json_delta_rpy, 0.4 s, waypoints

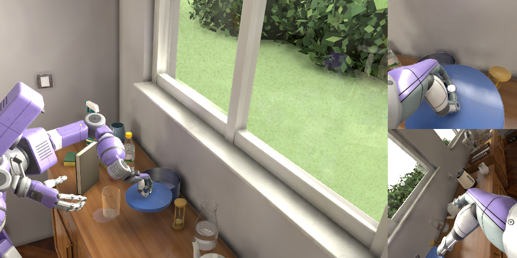R 452 -23 431, 30 91 -28, 91 -37 -21, 96, tips 15 -12 123, 21 106 124, 4 106 125, -13 107 122. L 506 427 140, 45 3 -89, 5 -100 0, 7, tips 17 -29 106, 18 -58 108, 6 -45 63, -10 -43 56. Camera 1173 -883 1222, -31 84 -45, 92 38 8

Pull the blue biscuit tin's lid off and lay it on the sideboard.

{"right": {"position": {"x": -0.1, "y": -0.1, "z": 0.0}, "thumb": {"thumb_x": -0.1, "thumb_y": 0.0, "thumb_z": 0.0}}, "left": {"position": {"x": 13.3, "y": -58.3, "z": -51.4}, "rotation": {"roll": -0.3, "pitch": -0.3, "yaw": -4.5}, "grip": 0.00, "thumb": {"thumb_x": -0.3, "thumb_y": -2.5, "thumb_z": -2.6}, "index": {"index_x": 1.1, "index_y": 6.9, "index_z": -3.8}, "middle": {"middle_x": 0.0, "middle_y": -0.1, "middle_z": 0.6}, "ring": {"ring_x": 0.0, "ring_y": 0.6, "ring_z": 0.3}}}
